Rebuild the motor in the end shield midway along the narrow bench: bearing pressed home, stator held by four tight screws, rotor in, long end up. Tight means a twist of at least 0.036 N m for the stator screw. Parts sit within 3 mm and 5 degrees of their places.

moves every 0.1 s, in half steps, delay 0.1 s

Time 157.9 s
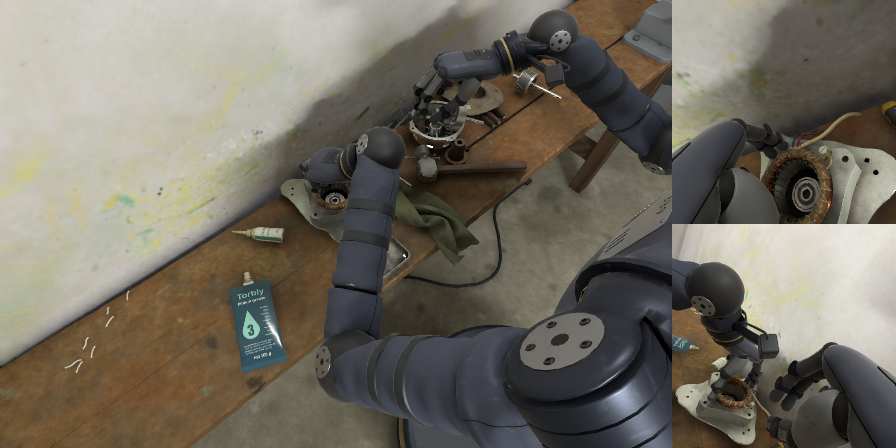C558 R535650397454587479411454505010t515534625i524560626m507559626r490540566l478539560e641663387 L492684383501600503583501445088t515505624i524401625m506402626r490457556l478458551e500659291

Li500497500r500502507l501502506
Lr500500504l500500503
Li500499500r500500502l500500503
Lr500500502l500500502
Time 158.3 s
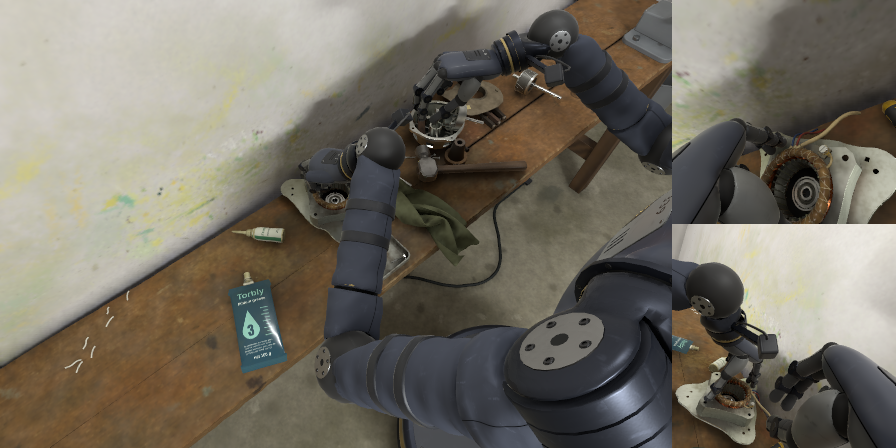C558 R535650397454587479411454505010t515534625i524560626m507559626r490540566l478539560e641663387 L492684383501600503583501445096t515510624i524397625m506397626r490459562l478460557e500659291

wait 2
Lr500500502l500500501
hold
L498500501
Ll501501501
L500500500
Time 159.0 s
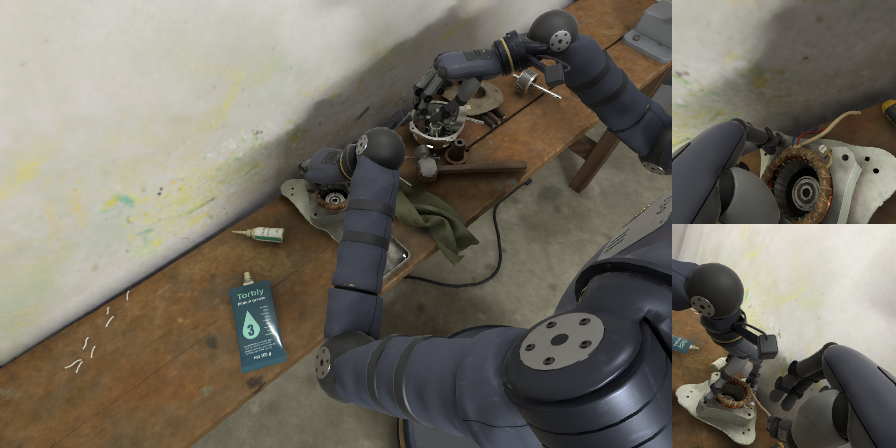C558 R535650397454587479411454505010t515534625i524560626m507559626r490540566l478539560e641663387 L492684383501600502584501445096t515510624i524397625m506397626r490459566l478460559e500659291

hold
hold
L500476500
L498452496500502500500
L492440482502510499500e472482490
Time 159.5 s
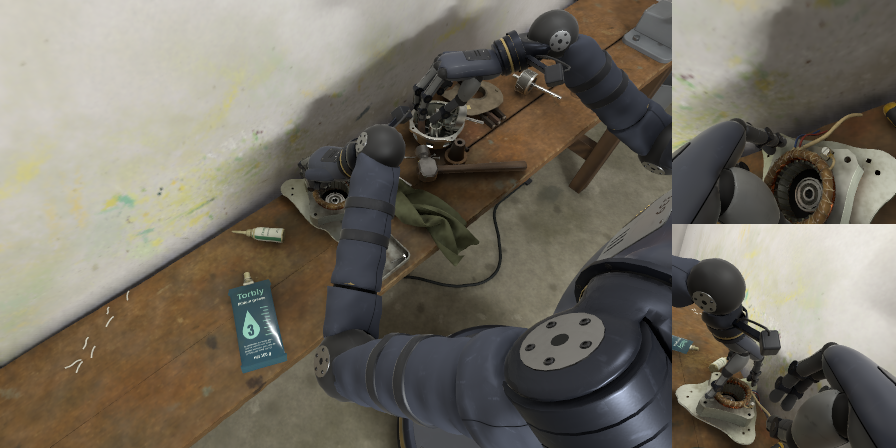C558 R535650397454587479411454505010t515534625i524560626m507559626r490540566l478539560e641663387 L492679383501600503583501445096t515510624i524397625m506397626r491459566l479461560e499658292

L483444461506520498500
L473464442509528496500
L468486431510534498500
L467498429510536498500
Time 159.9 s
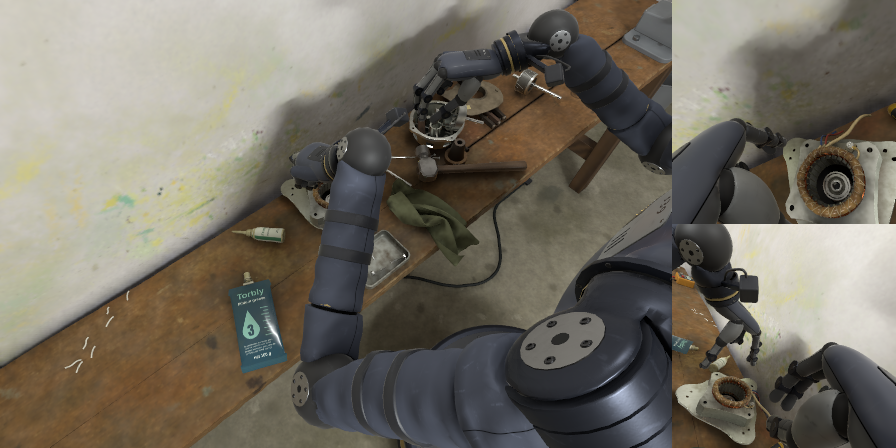C558 R535650397454586479411454505010t515534625i524560626m507559626r490540566l478539560e641663387 L487671372503600508571503430096t515510624i524397625m506397626r491459566l479461560e491656276

L469498428511536495500
L469498428511536495500
L467498429511536495500
L467500429511536495500
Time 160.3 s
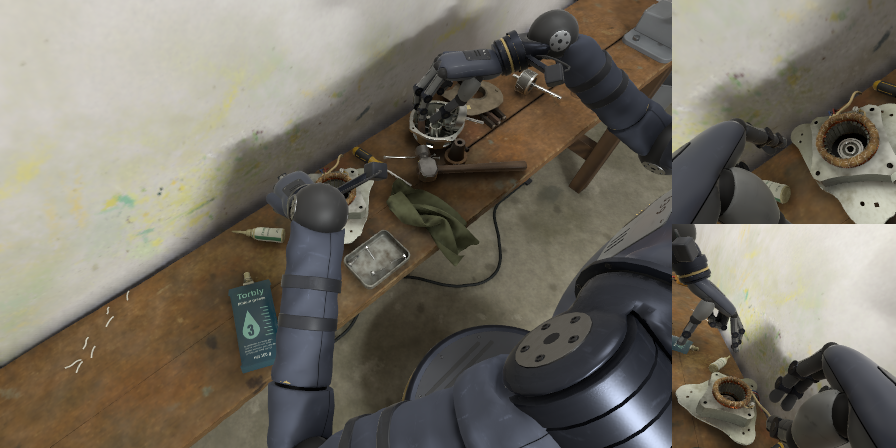C558 R535650397454586479411454505010t515534625i524560626m507559626r490540566l478539560e641663387 L481671357509599514550508414096t515510624i524397625m506397626r491459566l479461560e485648251

L467498429512536497500
L467498429512536497500
L467498429511536495500
L466500430511536495500
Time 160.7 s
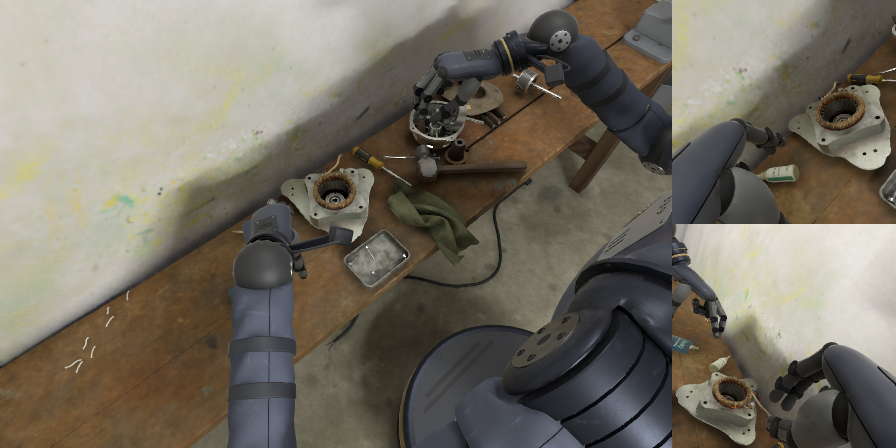C558 R535650397454586479411454505010t515534625i524560626m507559626r490540566l478539560e641663387 L474671341515597519525515404096t515510624i524397625m506397626r491459566l479461560e483631230

L466500430509536496500
L466500430509536496500
L466498432511536495500
L469498433511536495500
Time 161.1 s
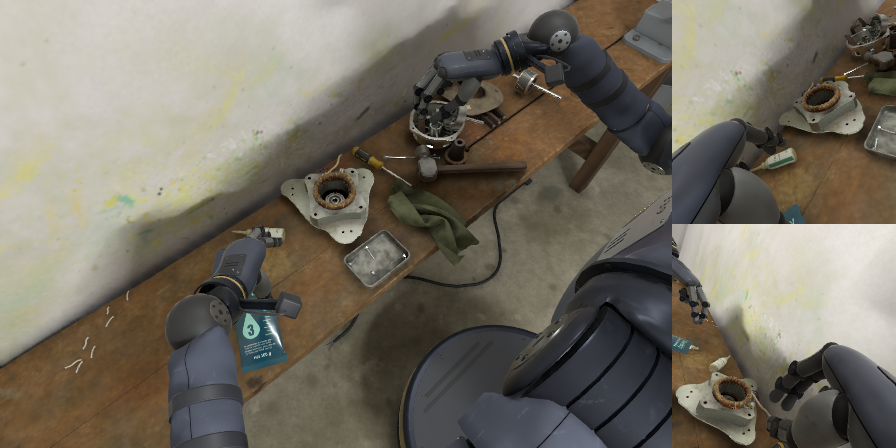C558 R535650397454586479411454505010t515534625i524560626m507559626r490540566l478539560e641663387 L467670326523595521500522402096t515510624i524397625m506397626r491459566l479461560e483619220

L474498439509532496500
L486500462506520498500
hold
hold
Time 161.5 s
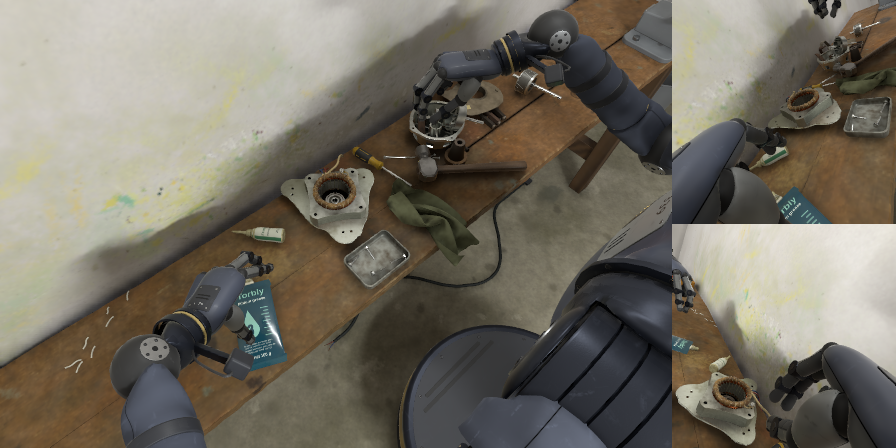C558 R535650397454587479411454505010t515534625i524560626m507559626r490540566l478539560e641663387 L464670318528593523486527405096t515510624i524397625m506397626r491459566l479461560e485620219

L501500502500502500500
hold
hold
hold
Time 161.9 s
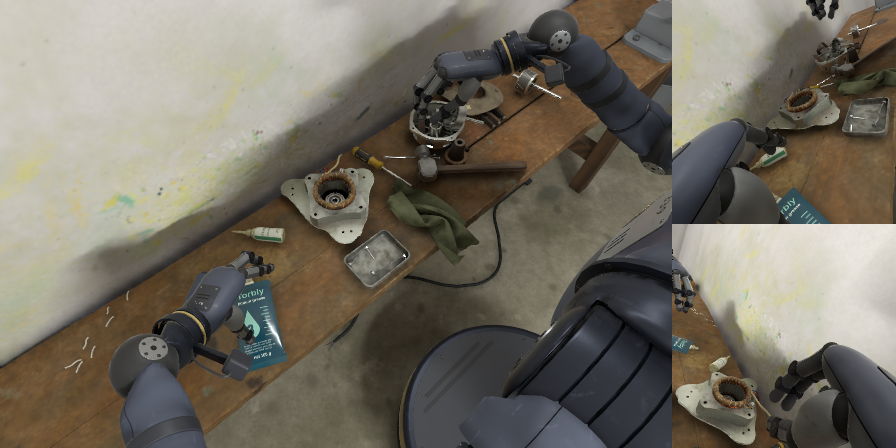C558 R535650397454587479411454505010t515534625i524560626m507559626r490540566l478539560e641663387 L464670318528593522485527405096t515510624i524397625m506397626r491459566l479461560e485620219

Li498499500m500506500
Lt500501500i496498499m499529494
Lt500502500i493497499m499552473
Li493497499m500549456
Lm501528461
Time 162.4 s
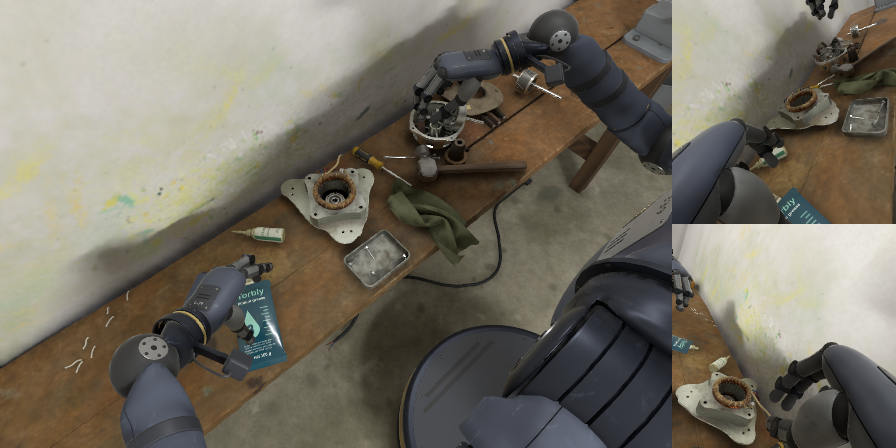C558 R535650397454587479411454505010t515534625i524560626m507559626r490540566l478539560e641663387 L464670318528593522485527405079t515511623i519395624m505440610r491459566l479461560e485620219

Lt500501500
Lt500501500m501502493
Lm500501494
hold
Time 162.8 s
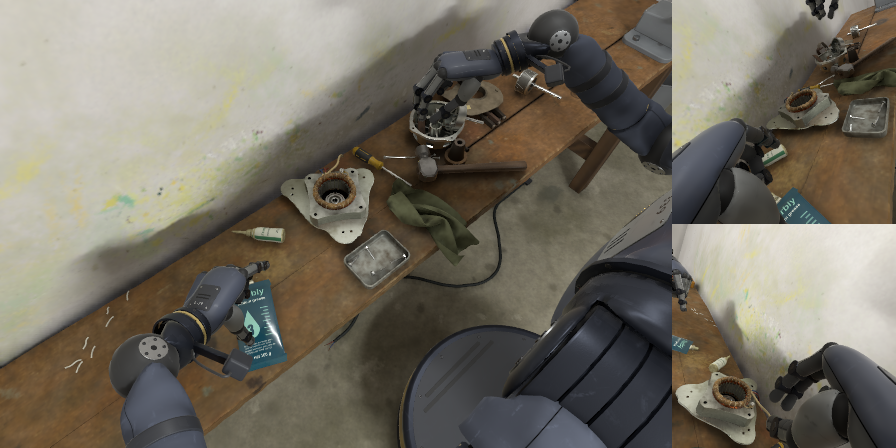C558 R535650397454587479411454505010t515534625i524560626m507559626r490540566l478539560e641663387 L464670318528593522485527405072t515512623i515394623m506456579r491459566l479461560e485620219

R492502492496496495500t500496500i500504500m500504500 L511502506499504503500t500488502i500515502
R479508481487490486500 L528508520499510509500i500518498
R468512472481486480500 L548514536502516514500t500488501i500516496
R465514469478486479500 L564518549502522519500t500491497i500513485
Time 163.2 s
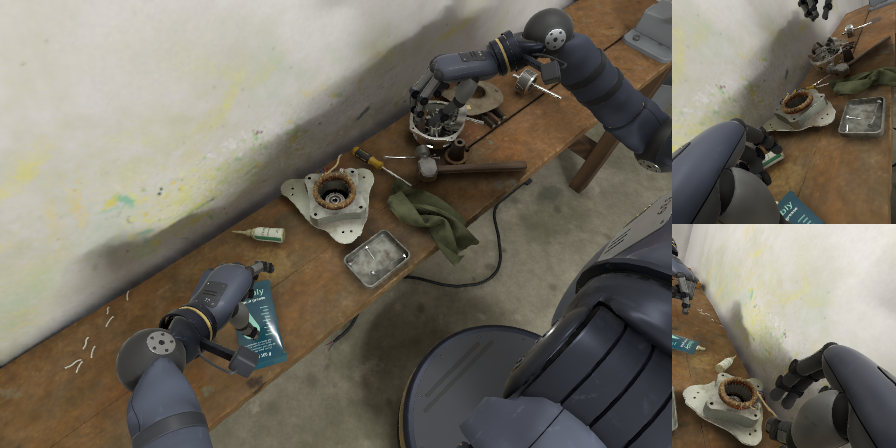C558 R532651394461588472408461503017t515531625i524563625m507562626r490540566l478539560e635662391 L468671321525595521479526406053t515502625i515411624m506457574r491459566l479461560e484623221

R465514469478486479500 L574520555501524522500t500491492i501511485
R467514468480486478500 L575520557501526522500t500489486i501510489
R466514467480486478500 L575522557501526522500t501490485i502510496
R464514467478486479500 L575528559498528520500t501489489i501511499
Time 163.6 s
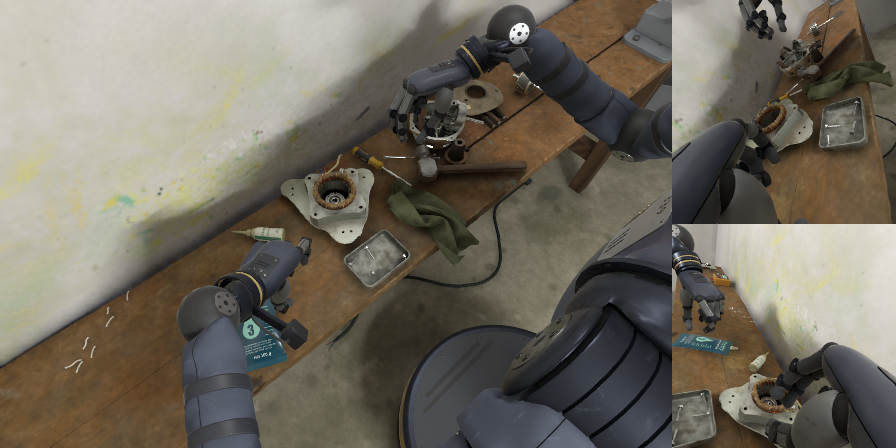C558 R526654387480587455403476498018t515530625i524563626m507563626r490540566l478539560e623659394 L482676333514598517458521412033t515489615i516425608m506457574r491459566l479461560e483632230

R464514467478486479500 L574536560494528518500t501489494i501512500
R465516469478486479500 L570542561490526513500t501490498i501512500
R465516469480486478500 L565548561487524510500t501490499i501505500
R464516467480486478500 L560550559486524508500t501493500i501505500
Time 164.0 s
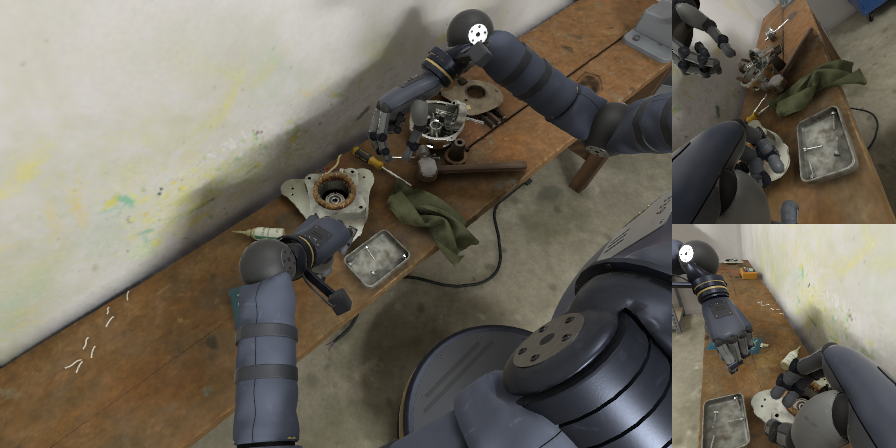C558 R519658379499580440401492490018t515530625i524563626m507563626r490540566l478539560e610657394 L497684345505599510439511421013t517476606i518439608m506457574r491459566l479461560e483644248

R464516466478486479500e447480503 L550544550488520507500t500492500
R466516467479486481500e452474510 L539534540490516507500t500493500
R475512476485490485500e465476509 L526522526493510505500t500501499i500504498
Lt501495496i501509495m500500498r500500498l500500498
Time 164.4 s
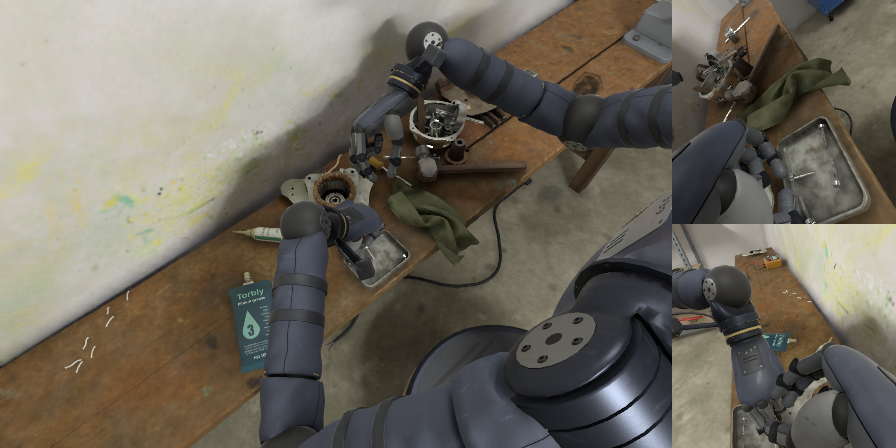C558 R512660372518568429402504480018t515530625i524563626m507563626r490540566l478539560e599652395 L507693355500600500428500430002t517466607i519442608m506457574r491459566l479461560e485650262

Lt500498500i499500500m500499500r500501500l500499500
Lt500498501i499497501m500500501l500500501
R500500500 L502500499t500501501i499497501l500500501
Lt501495497i501506497m500500498r499499499l500500498
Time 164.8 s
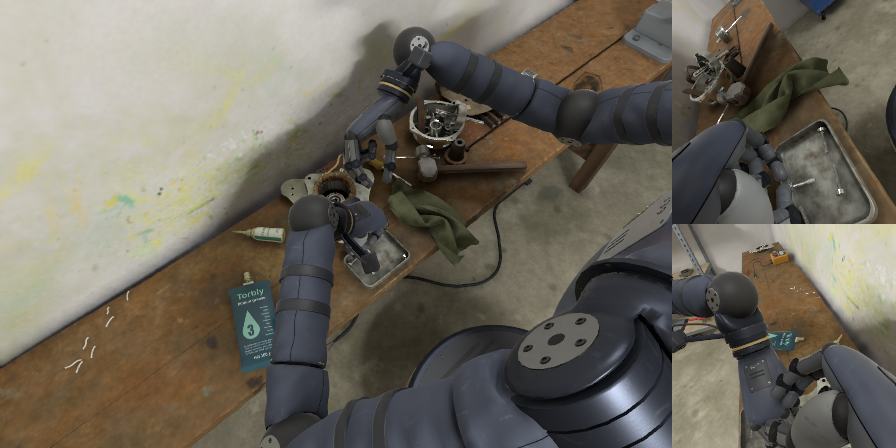C558 R511661371519567428402506479018t515530625i524563626m507563626r490540566l478539560e599652395 L508694356500600500428500431000t518465606i519443607m506457574r491460566l479461560e485650263

Lt500499501i500499501m500499500r499500500l500500499
Lt500496499i500502500m500500499
Lt499502502i499496502m500500502r500500501l500500501
Lt500501501m500500501
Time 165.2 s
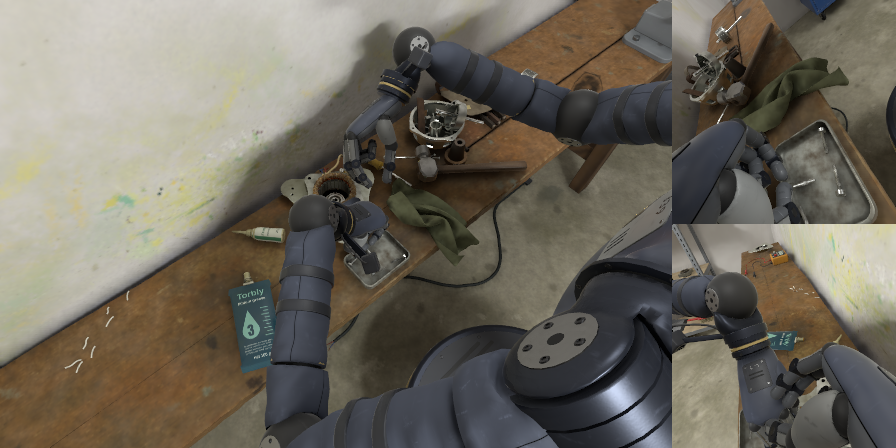C558 R511661371519567428402506480018t515530625i524563626m507563626r490540566l478539560e599652395 L508694356500600500428500431000t518462605i519445607m506456573r490460565l479461559e485650263

hold
hold
L509508492
L518518486
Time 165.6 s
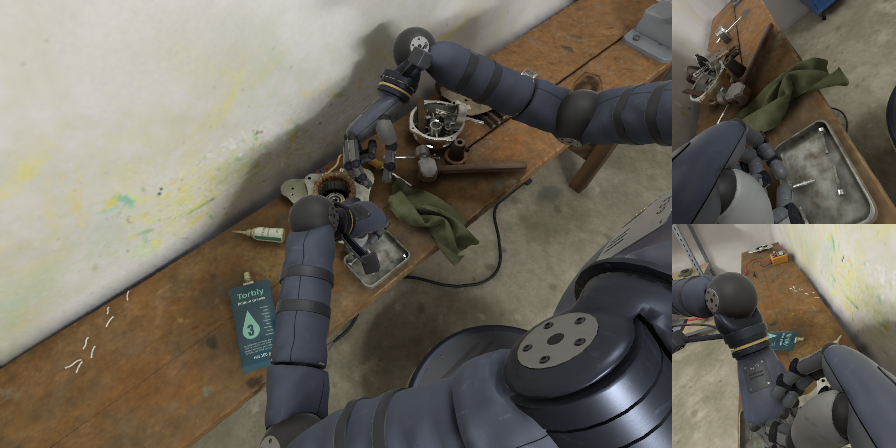C558 R511661371519567428402506480018t515530625i524563626m507563626r490540566l478539560e599652395 L508694356500600500428500431000t518463606i518443608m506456574r490460566l478461559e486651262

L513522490
L503522497
L500522500
L500520500
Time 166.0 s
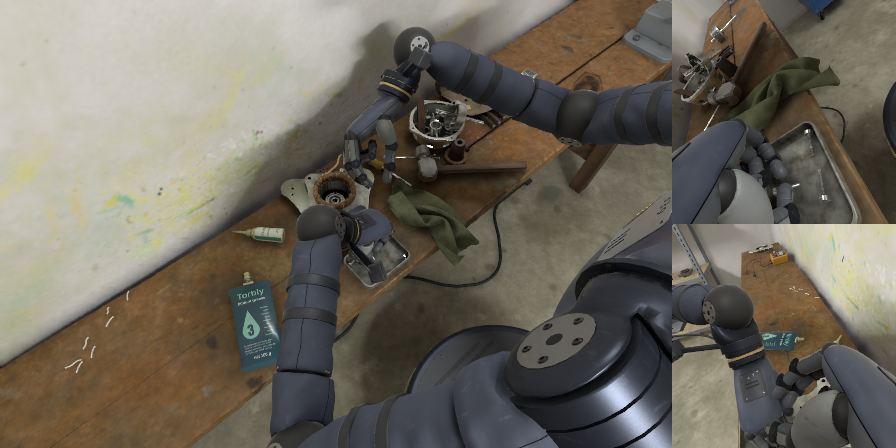C558 R511661371519567428402506480018t515530625i524563626m507563626r490540566l478539560e599652395 L510699354500600500428500431000t518463606i518443608m506456574r490460566l478461559e487652260

L500512500
hold
hold
Lt500495500i501504501
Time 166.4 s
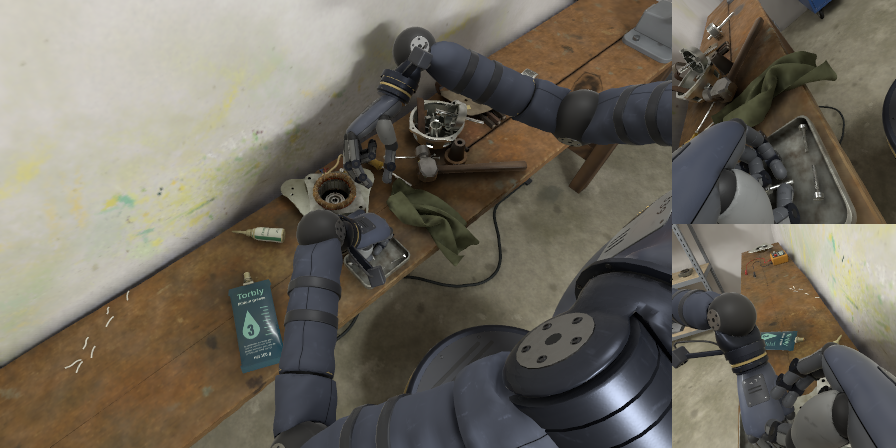C558 R511661371519567428402506480018t515530625i524563626m507563626r490540566l478539560e599652395 L510701354500600500428500431000t518463606i518443607m506456574r490460566l478461559e487652260

hold
Li501504500
Lt500500499i500500499
Lt500498498i500502498m500500498r500500499l501500499
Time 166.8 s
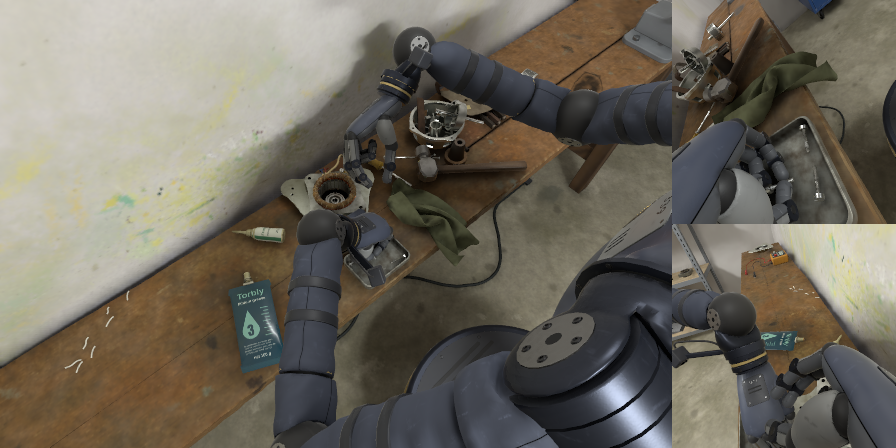C558 R511661371519567428402506480018t515530625i524563626m507563626r490540566l478539560e599652395 L510700354500600500428500431000t518460607i519446608m506456574r490460566l478461559e487652260

Lt500497498i500503498m500500497r500500497l501500497
Lm500500497
L500498500m500500497r500500497
L500490500m500500497r500500497l500500498
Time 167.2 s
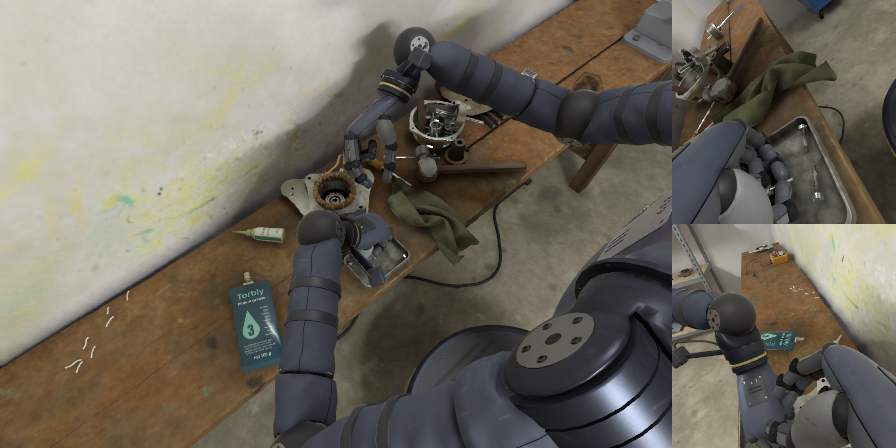C558 R511661371519567428402506480018t515530625i524563626m507563626r490540566l478539560e599652395 L510701354500600500428500431000t517460606i519446607m506456572r490460563l479461557e487652260

L500478500m500500497l500500498
L500468500i501504498m500500497r500500497l500499498
L500460500504502500500
L501454497512506503500m500500497r500499498l500499498
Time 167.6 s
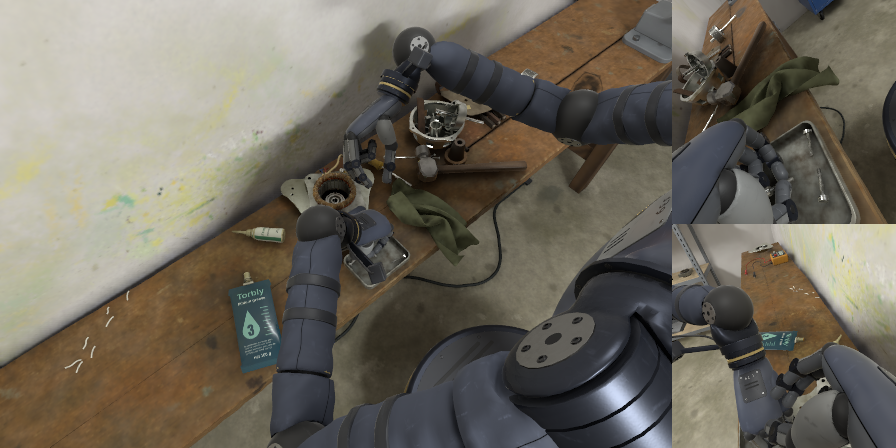C558 R511661371519567428402506480018t515530625i524563626m507563626r490540566l478539560e599652395 L510696354500600501428500431000t517460606i519446608m506456568r490460560l479460554e486651260

L500456496523510508500
L501464493530514509500
L501472493533514510500m500499499r500499499l500499499
L499476494533514510500
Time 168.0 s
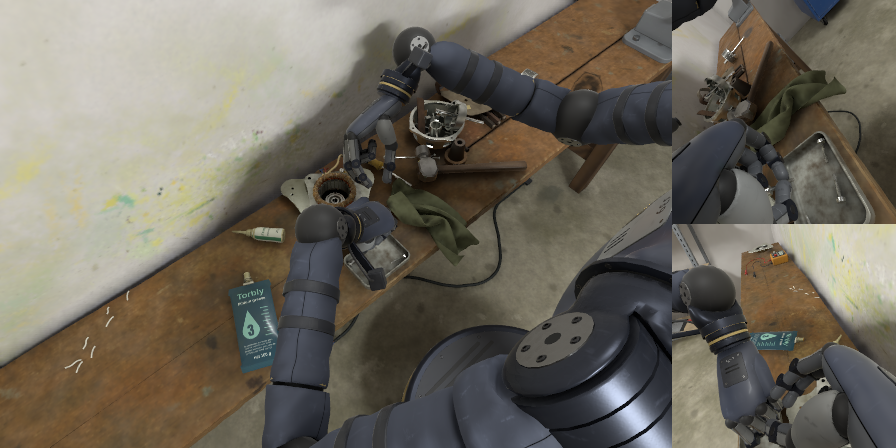C558 R511661371519567428402506480018t515530625i524563626m507563626r490540566l478539560e599652395 L510687353495598518422508438000t517460606i519446608m506456565r490459559l478459553e485648252

L498476494533514510500
L499478494533516510500
R499504492 L501478493534516509500
R495512478 L499478492534514509500
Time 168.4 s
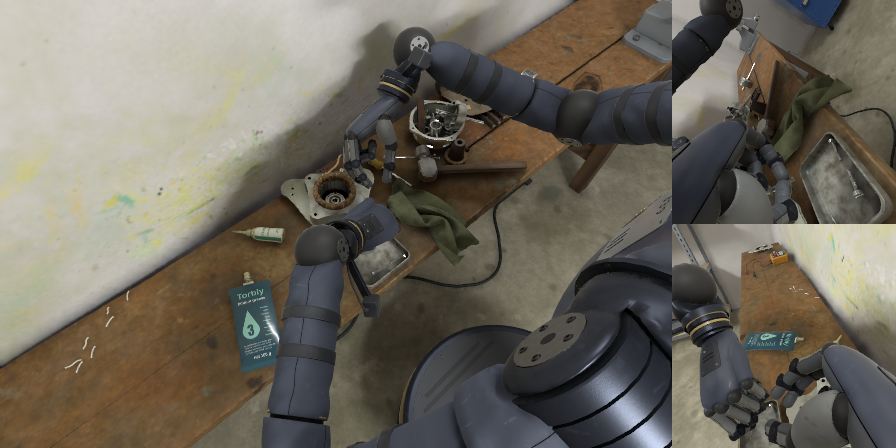C558 R511661371519567428402506480018t515530625i524563626m507563626r490540566l478539560e599652395 L510682353491590542415515449000t517460606i519446608m506455565r490459558l478458552e486645243

R491520463 L497478493533514510500
R487526454 L499480494533514510500
R487528454 L500484496525512509500
R488524462 L499494498513506505500
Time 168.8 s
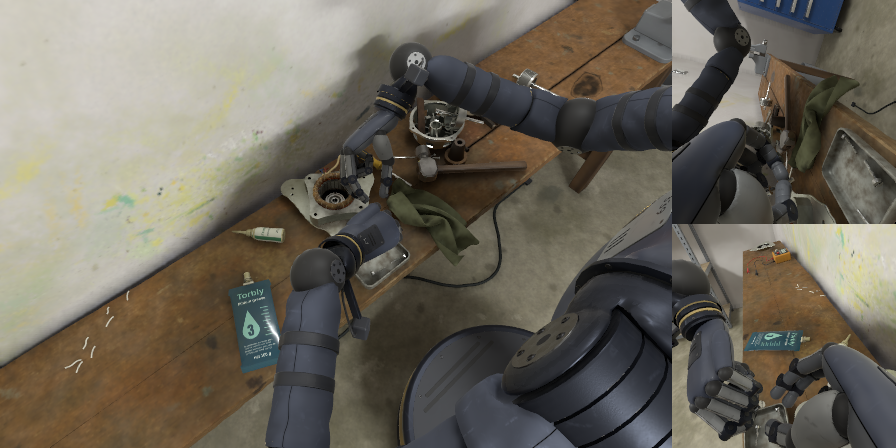C558 R509666363519567428402506479018t515530625i524563626m507563626r490540566l478539560e598655391 L510677352491576564409520463000t517460606i519446608m506455565r490459558l478458552e487643236

R492514475
L501500502
hold
R502500499
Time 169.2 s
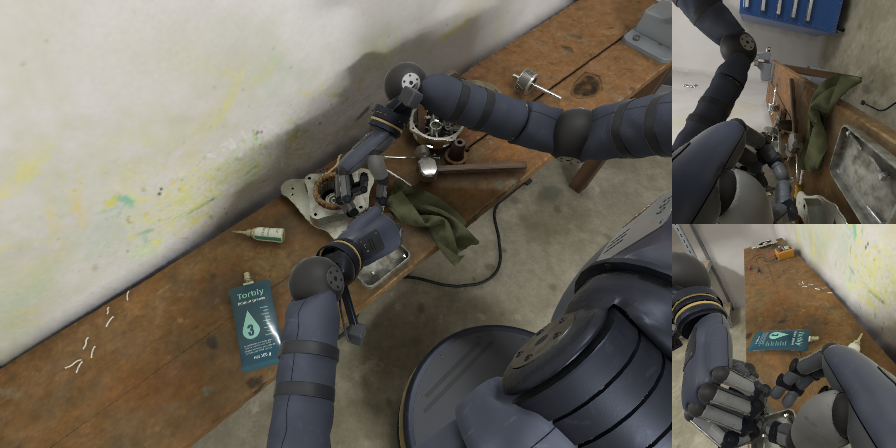C558 R508668358519567428402506479018t515530625i524563626m507563626r490540566l478539560e598656389 L510676353490574567408520465000t517460606i519446608m506455565r490459558l478458552e487643236

hold
R499500498506496498500
R497498493516492497500
R495498489524488496500
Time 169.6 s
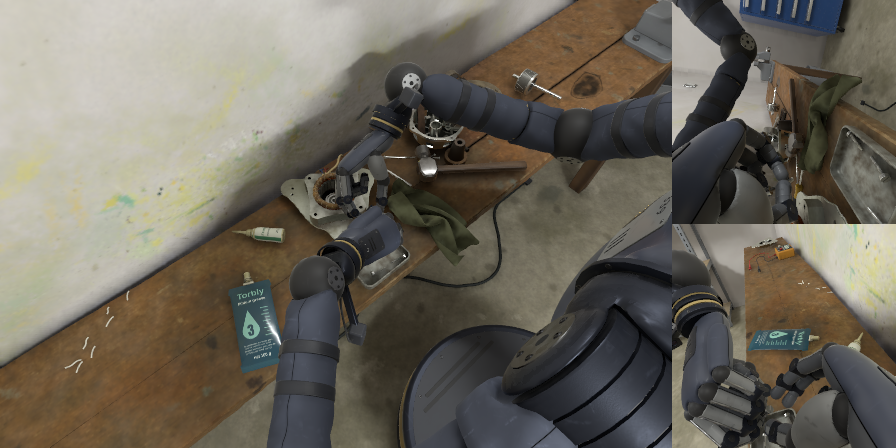C558 R508668358521569431403507478018t515530625i524563626m507563626r490540566l478539560e596655390 L510676353490574566408520465000t517460606i519446608m506455565r490459558l478458552e487643236

R496498486526486495500
R497498488527486497500
R499502487527486497500
R499506487521490498500
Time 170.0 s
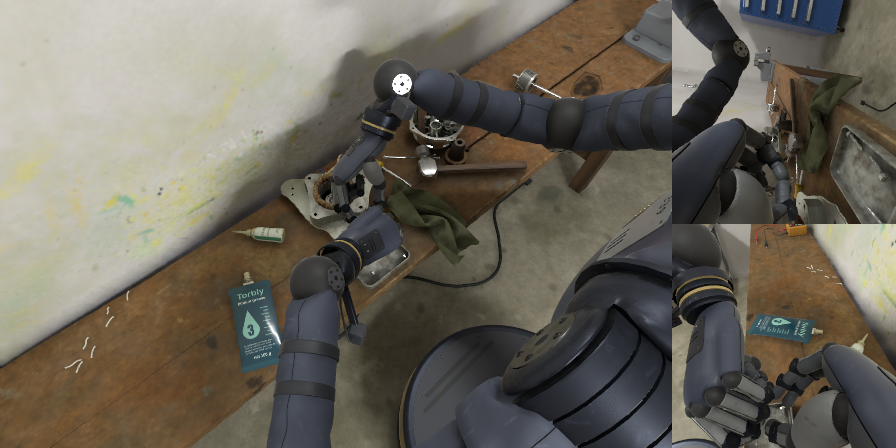C558 R507669356529580448406515471018t515530625i524563626m507563626r490540566l478539560e591650391 L510676352490574566408520465000t517460606i519446608m506455565r490459558l478458552e487643236

R502508488
R504508494502498499500
hold
hold
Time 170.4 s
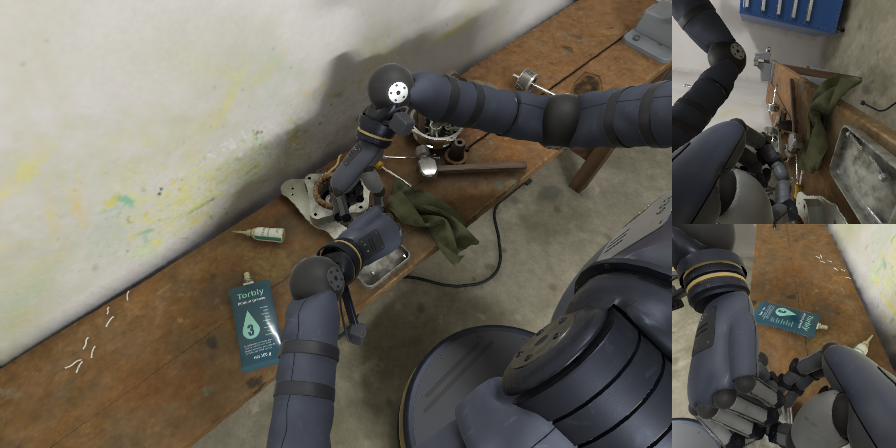C558 R508670354532583455407518468018t515530625i524563625m507563626r490540566l478539560e590650391 L510676352491574566408520465000t518460606i519446608m506455565r490459558l478458552e487643236

hold
Rt500506500i500495500m500494500
L500500500
Rt500506500i500494500m500494500
Rt500505500i500494500m500494500
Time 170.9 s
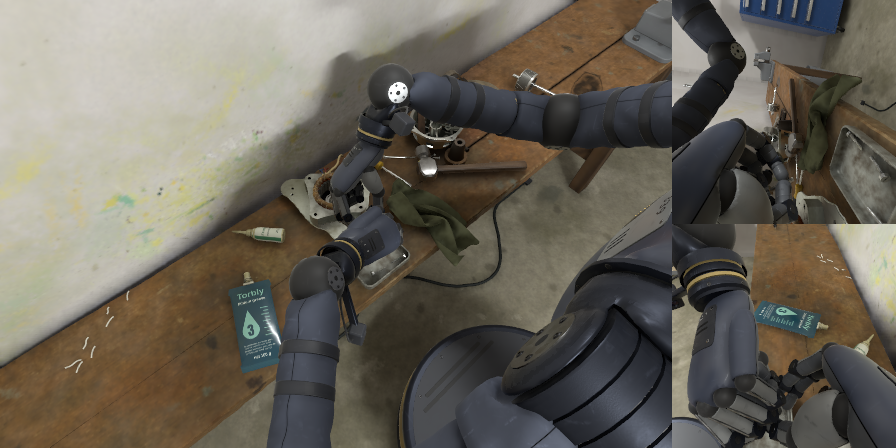C558 R508670354532583454407518468009t515535625i524559626m507558626r490540566l478539560e590650391 L510676353490574566408520465000t518460606i519446608m506455565r490459558l478458552e487643236

Rt500505500i500494500m500494500
Rt500500499i500494500m500494500
Rt500502499i500499499m500499499
Rl500500499
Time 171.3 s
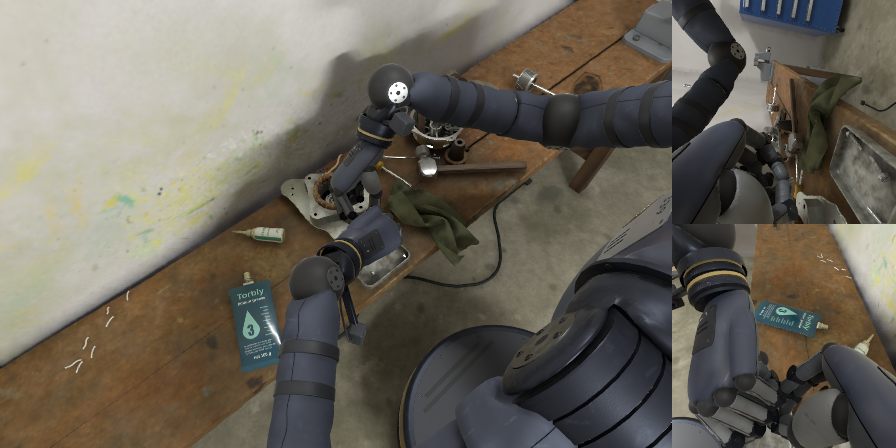C558 R508670354532583454407518468002t515536625i524554626m507553627r490540566l478539560e590650391 L510676352491574566408520465000t518460606i519446608m506455565r490459558l478458552e487643236

Rr500501499
hold
hold
Lt501499499i500502499
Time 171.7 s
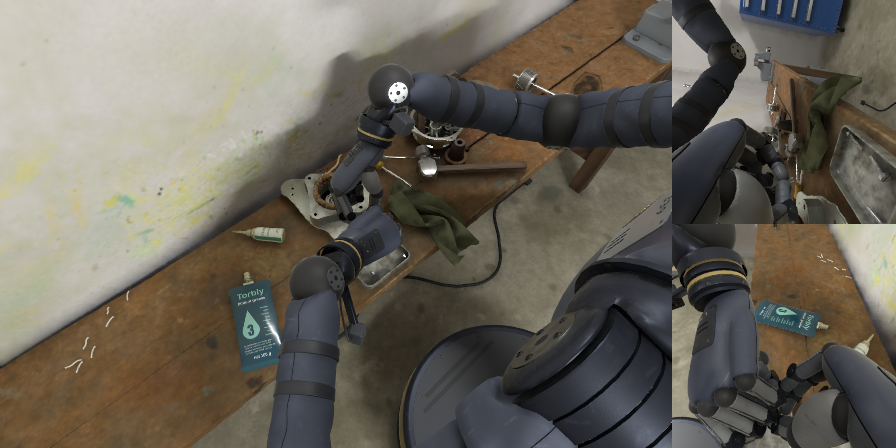C558 R508670354532583454407518468003t515537625i524555625m507554626r490541565l478539559e590650391 L510676353490574566408520465000t518460606i519446608m506455565r490459558l478458552e487643236

Lt499500500i500501500
Lt500502500i500498500
Lt500503500i500497500
Lt500504500i500495500
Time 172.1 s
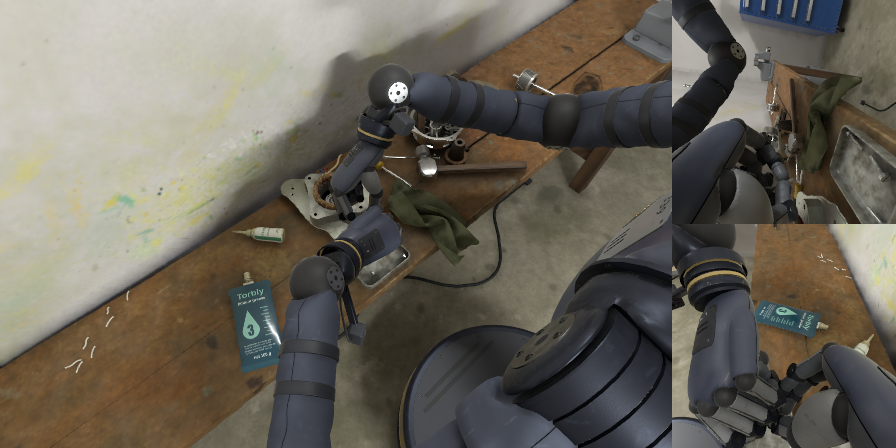C558 R508670354532583454407518468003t515537625i524555625m507554626r490541565l478539559e590650391 L510676353491574566408520465000t517461606i519445608m506455565r490459558l478458552e487643236

Lt500507500i499493500m500501504r500500502l500500502
Lm500501505r500502503l501502505
Lm500500506r500501506
Lm500500505l500500503
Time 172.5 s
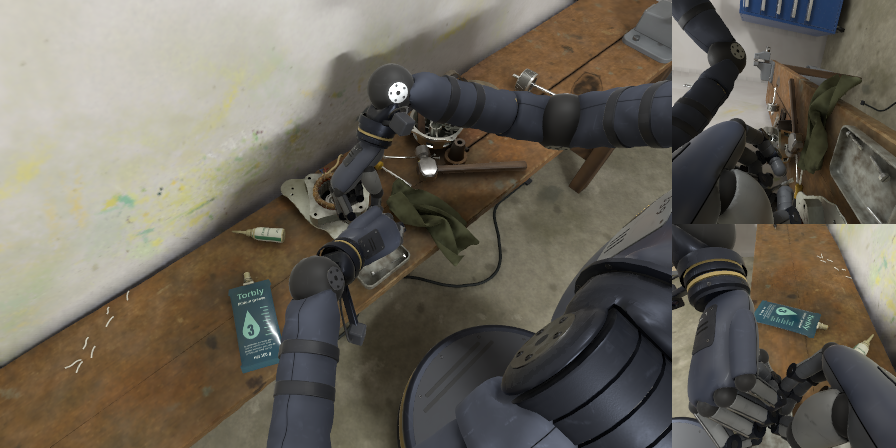C558 R508670354532583454407518468003t515537625i524555625m507555626r490541565l478539559e590650391 L510676353491574566408520465005t517468606i518438608m506456569r490460560l478460555e487643236

Lm500500504l500500502
Lr500500502
Lr500500502l501501502
Lm500500501
hold
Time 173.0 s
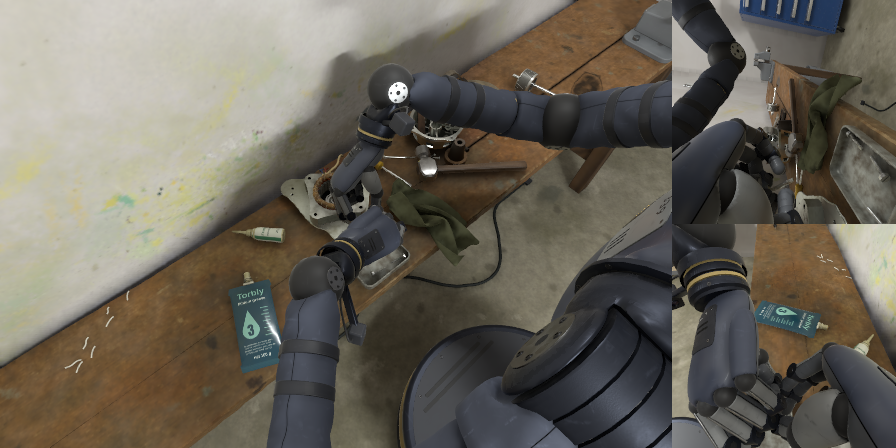C558 R508670354532583454407518468003t515537625i524555625m507555626r490541565l478539559e590650391 L510676352491574566408520465006t517468606i518438608m506456574r490460566l479461559e487643236

hold
R494486507 L501492493
R487474516503500501500 L501486487499500498500
R478472531507496506500 L491482478496494495500
R469480544512492512500 L479482472493490490500
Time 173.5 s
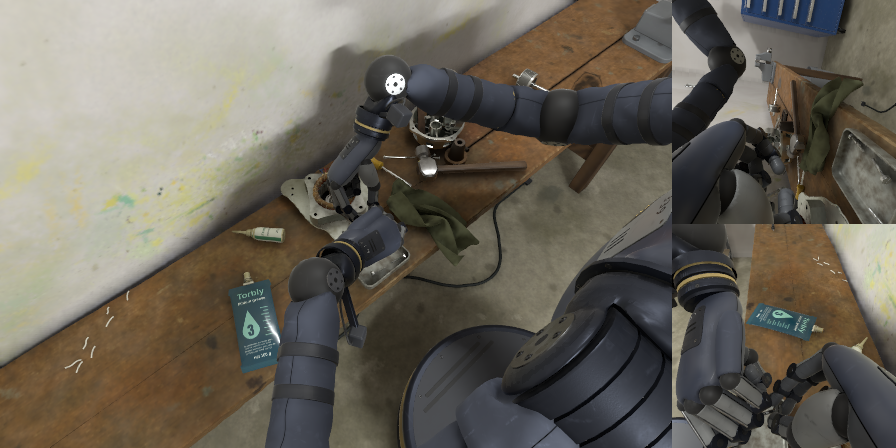C558 R505666358531585457407517467003t515537625i524555625m507555626r490541565l478539559e587646393 L509674350491575565409521463006t517468606i518438608m506456574r490460566l479461559e487640233

R461492551519488518500 L465486469488484483500
R458504555523486523500 L454492470483478477500
R458510555524484525500 L449496467483476475500
R457510557524484525500 L447496468483476475500
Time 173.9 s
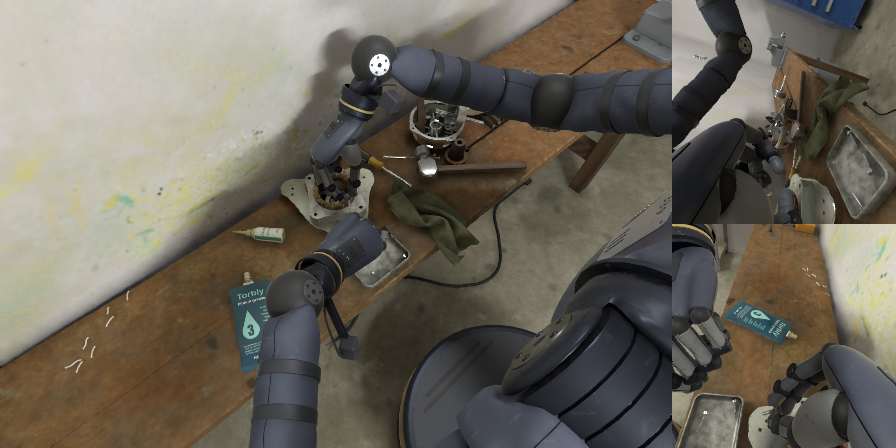C558 R496667370520594473409508460003t515537625i524555625m507555626r490541565l478539559e583641395 L500672342494583556420529448006t517468606i518438608m506456574r490460566l479461559e485632227

R459510557524484525500 L448496470483478475500
R459510557524484525500 L448496470483478477500
R459512557524484527500 L447498468483476477500
R460512554522486525500 L449498467483476475500
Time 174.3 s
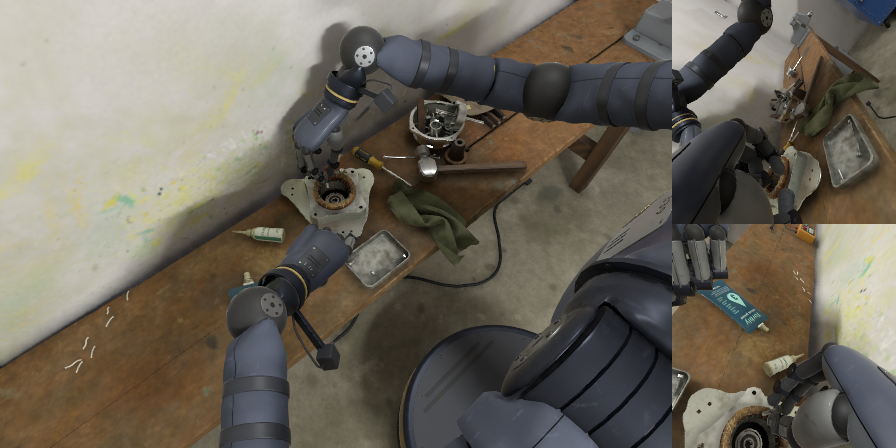C558 R486669383505599491414500449003t515537625i524555625m507555626r490541565l478539559e580636396 L489671335501589545436535431006t517468606i518438608m506456574r490460566l479461559e484625222

R464522548520488522500 L449498467483476475500
R472532540517488519500 L447496468482476477500
R484538524511492511500 L447498468482478477500
R495536509504498505500 L447498468483478475500
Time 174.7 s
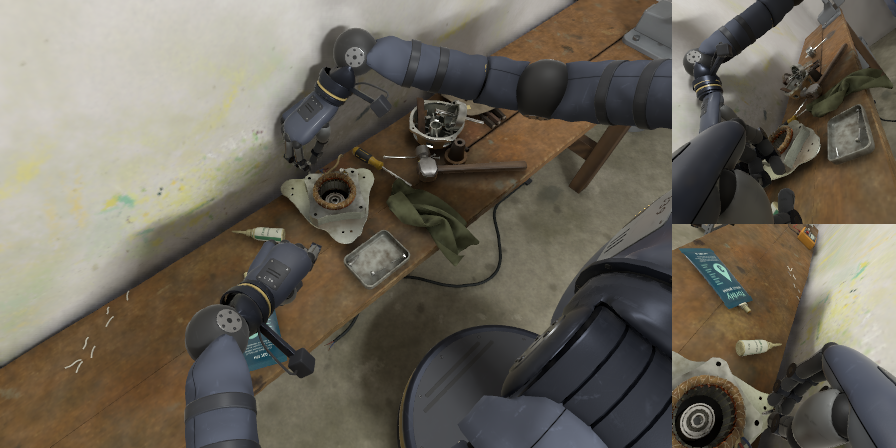C558 R479675392493600503418495442003t515537625i524555625m507555626r490541565l478539559e578636394 L478671328511593534456535417006t517468606i518438608m506456574r490460566l479461559e483619220

R500524500 L447498468483476475500
L447498468483476477500e492472497
L447498468483478477500
L452498470484480478500
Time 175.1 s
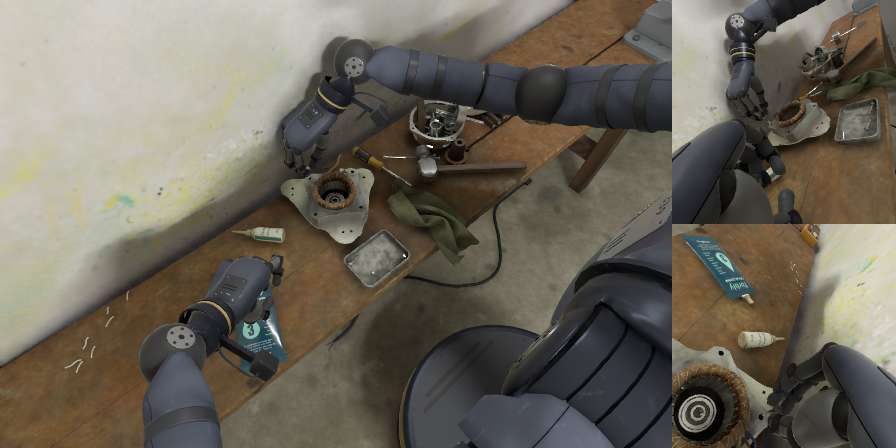C558 R479678392492600503418495442003t515537625i524555625m507555626r490541565l478539559e579637394 L467670321524594525477531408006t517468606i518438608m506456574r490460566l479461559e482614219

L471498482489486485500
hold
hold
hold
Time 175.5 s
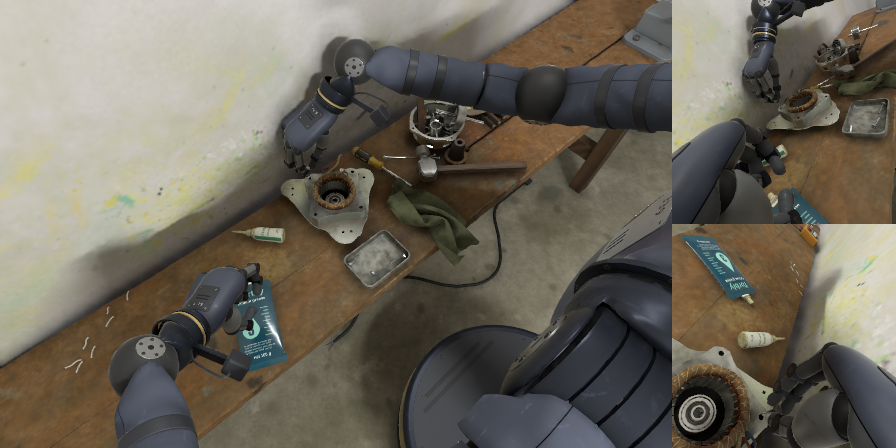C558 R479678392492600503418495442003t515537625i524555625m507555626r490541565l478539559e579637394 L464670318529593523485528405006t517468606i518438608m506456574r490460566l479461559e482613219

hold
R500502500505500502500
R502506499511500504500
hold
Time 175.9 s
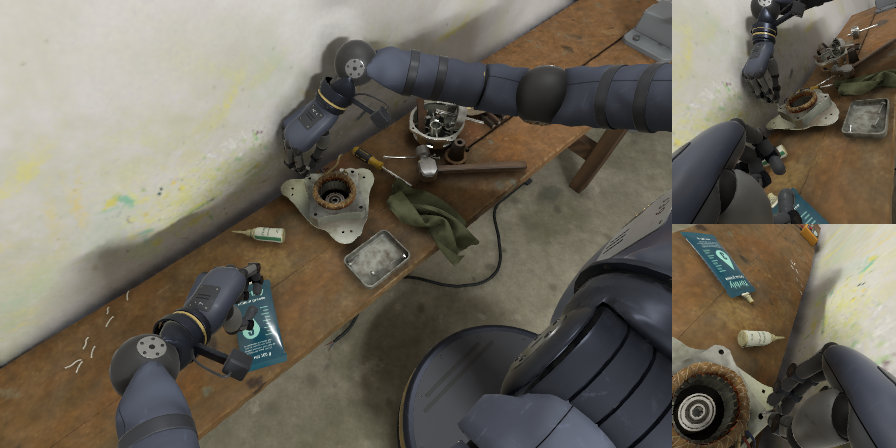C558 R479679392490599507418496442003t515537625i524555625m507555626r490541565l478539559e580638394 L464670318529593523485528405006t517468606i518438608m506456574r490460566l479461559e482613219

hold
hold
R501498502499488498500
R503496501498480496500
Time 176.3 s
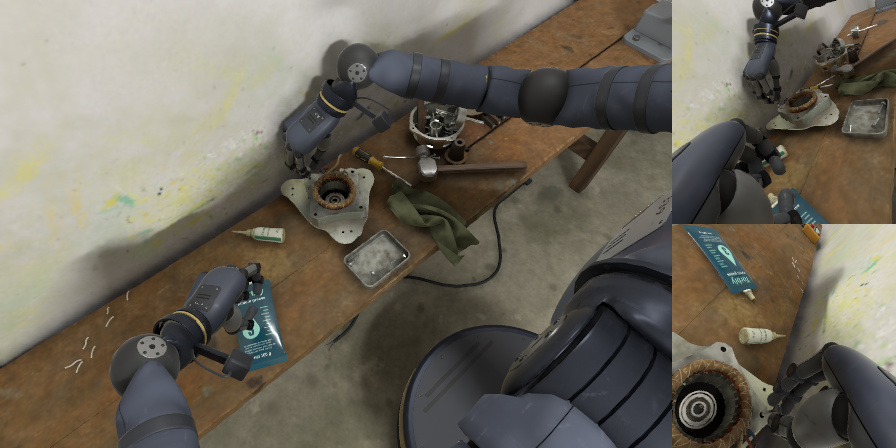C558 R480679392490599507420497440003t515537625i524555625m507555626r490541565l478539559e579637394 L464670318529593523485528405006t517468606i518438608m506456574r490460566l479461559e482613219

R500496500498484496500
R500498500
hold
hold
